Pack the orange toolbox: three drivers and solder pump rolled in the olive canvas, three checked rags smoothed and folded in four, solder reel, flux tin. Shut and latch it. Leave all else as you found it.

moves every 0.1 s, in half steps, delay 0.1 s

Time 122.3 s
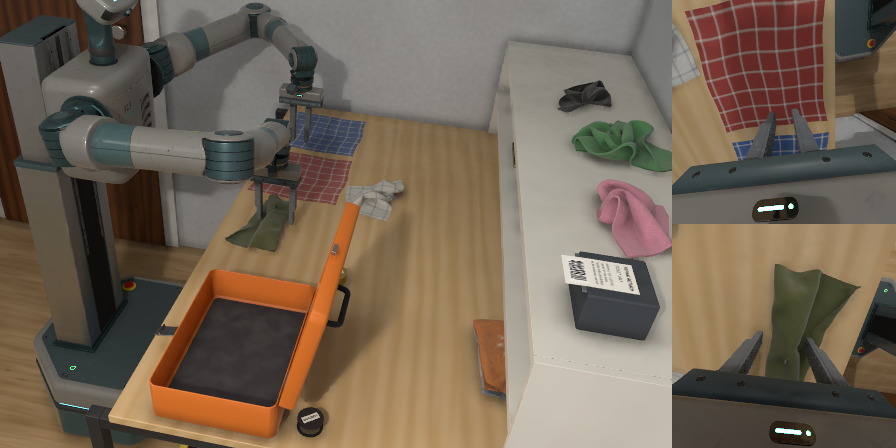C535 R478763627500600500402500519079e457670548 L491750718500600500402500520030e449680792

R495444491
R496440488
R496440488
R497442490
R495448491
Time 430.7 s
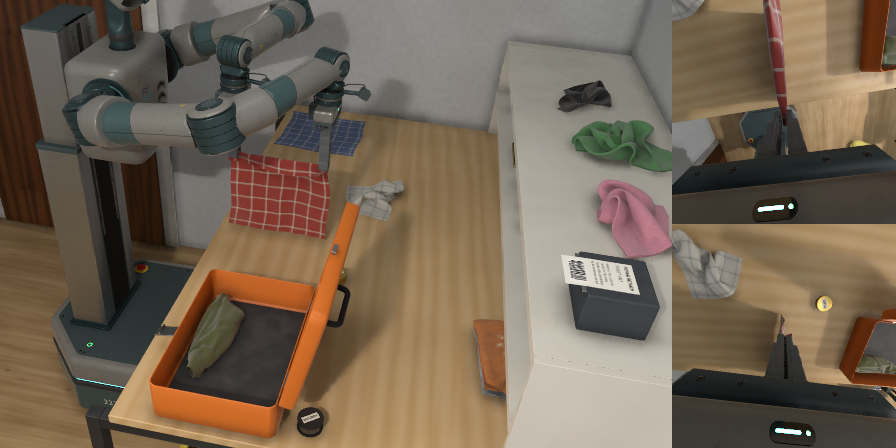C535 R508712609499600493481493402003e448657554 L451713620498600493481493402010e481645703

R486494432492500502500e473490471 L485494433494500501500
R486496432492500502500e471478475 L485496433492500502500
R485496433492500502500e468478474 L485498433492500502500
R484496436494500501500 L485496433491500500500
R484496436494500501500 L485498433493500499500e478506451
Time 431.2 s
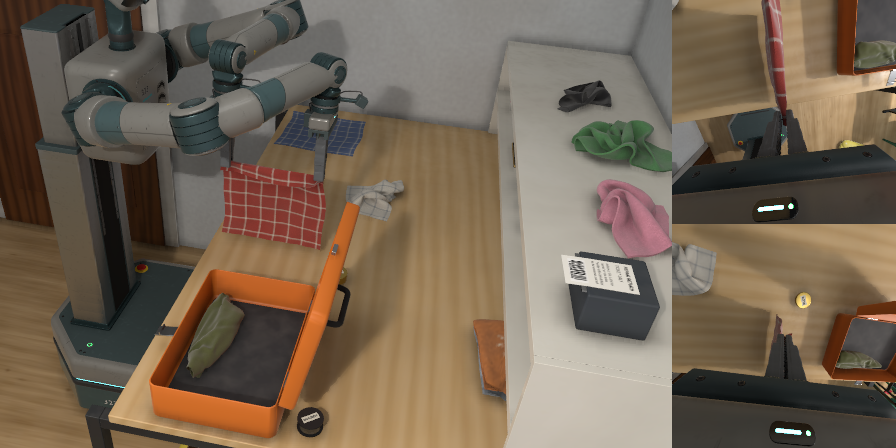C535 R505712593498599488481488403003e441654547 L448712605497599488481488403010e477646692

R485496433494500501500 L485496433493500499500e477502453
R485496433492500502500 L486498435494500501500
R485496433491500500500 L485496433492500502500
R486496435491500500500e472494477 L485498433492500502500
R485496438e469482480 L487496437491500500500
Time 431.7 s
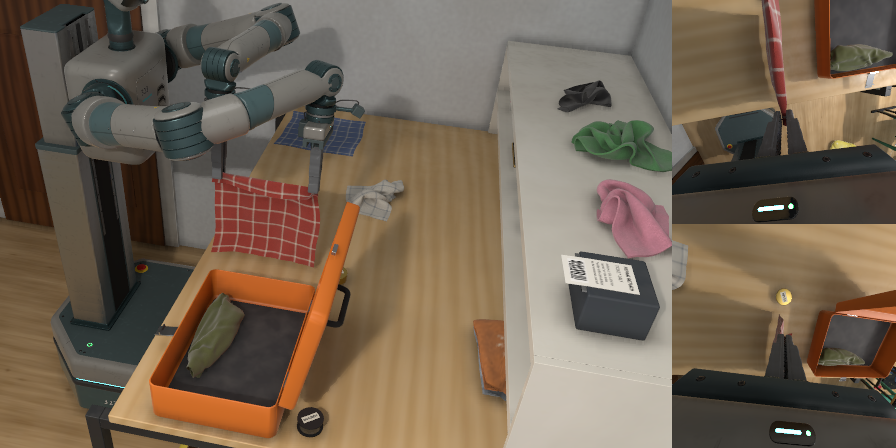C535 R502711578497599484481483403003e435654541 L445711590496599484481484403010e472648681

R487496441494500501500e474482485 L486496444493500499500
R487496455 L488496457493500499500
R493496470496500500500 L491498471
R497496486 L496498484
R498496496
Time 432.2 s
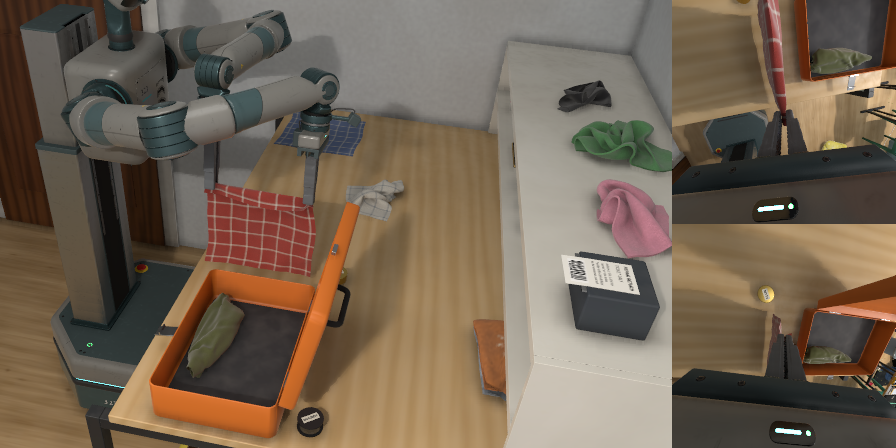C535 R500711567496598480481480404003e430652538 L443711579496598480481480404010e468649674

hold
L497498504
hold
hold
hold
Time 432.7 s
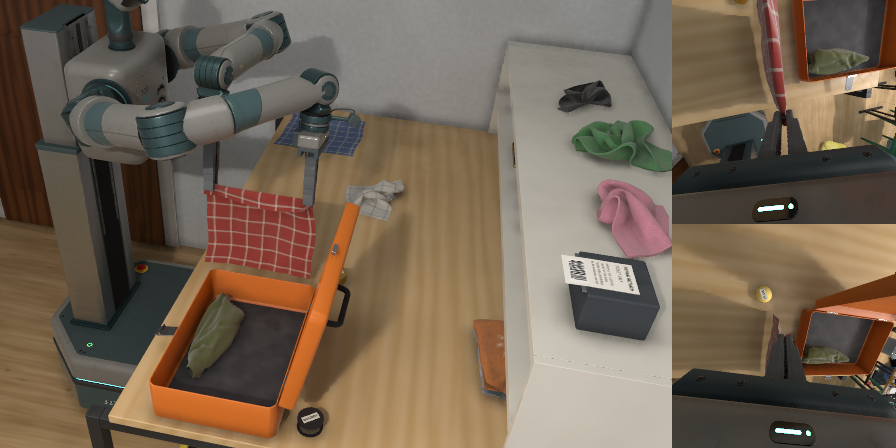C535 R500711567497598480481480404003e430652538 L443711578496598479481479404010e468649674

hold
hold
R498498505 L497498504
hold
hold
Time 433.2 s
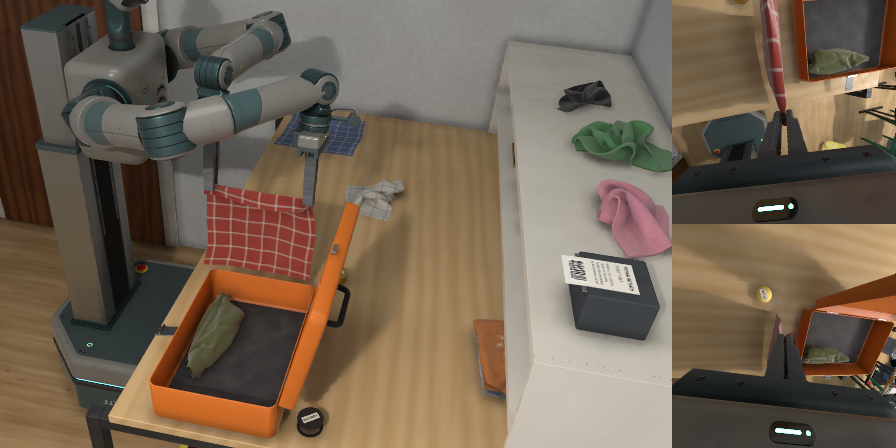C535 R500711567496598480481480404003e430652538 L443711579496598480481479404010e468649674

hold
hold
R499496503
hold
hold
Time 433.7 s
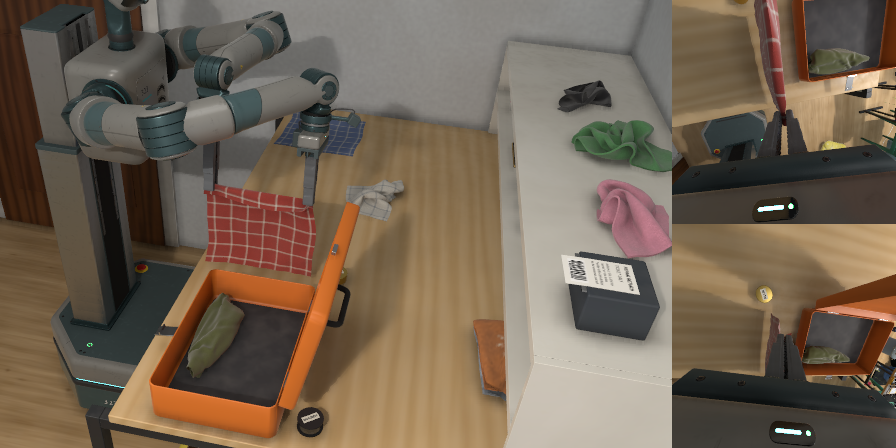C535 R500711567496598480481480404003e430652538 L443711579496598480481479404010e468649674

hold
hold
hold
hold
hold
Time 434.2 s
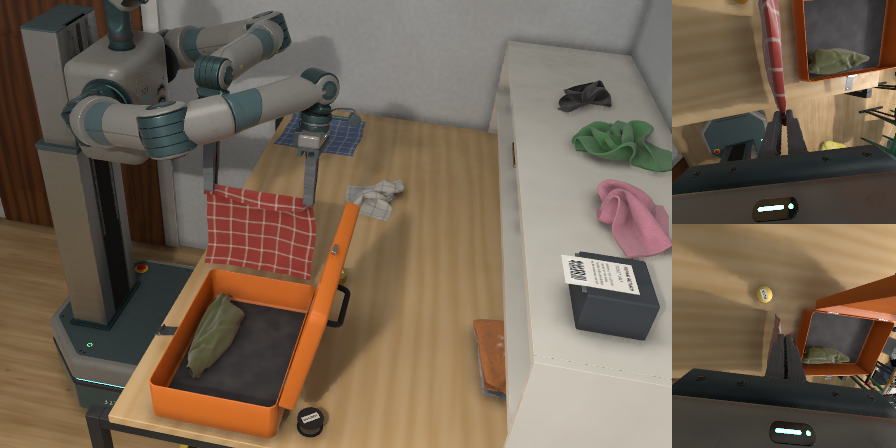C535 R500711567496598480481480404003e430652538 L443711579496598480481479404010e468649674

hold
hold
hold
hold
hold
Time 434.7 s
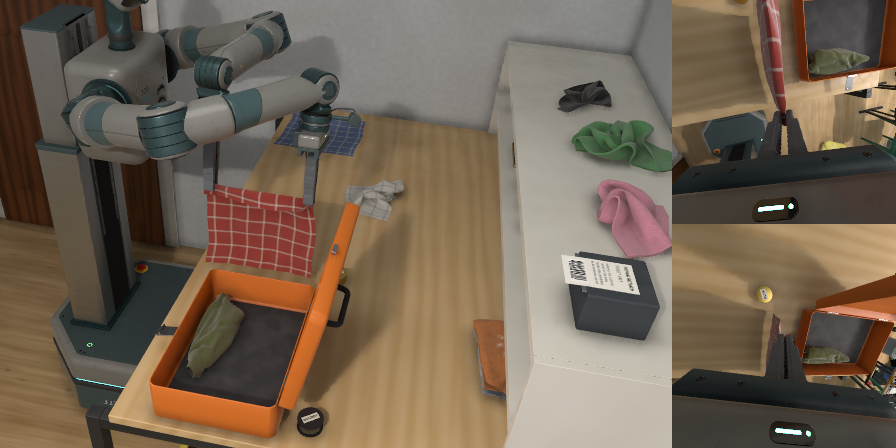C535 R500711567496598480481480404003e430652538 L443711579496598480481479404010e468649674

R497498504
hold
hold
hold
hold
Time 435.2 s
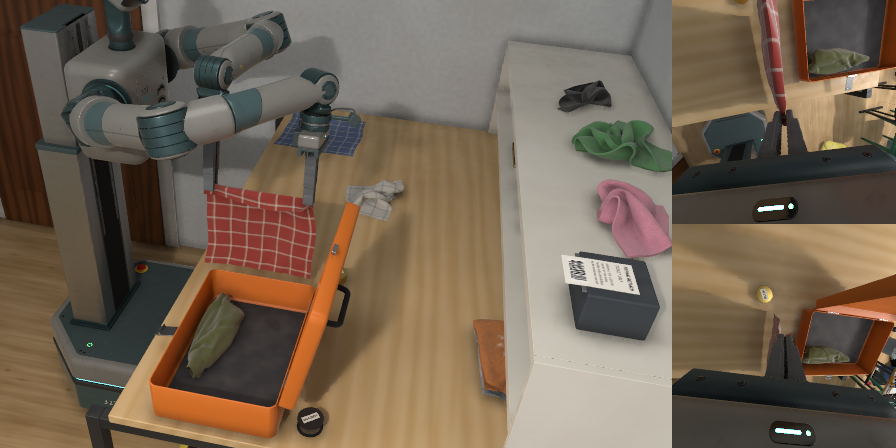C535 R500711568497598480481480404003e430652538 L443711579496598480481479404010e468649674

hold
hold
hold
hold
hold
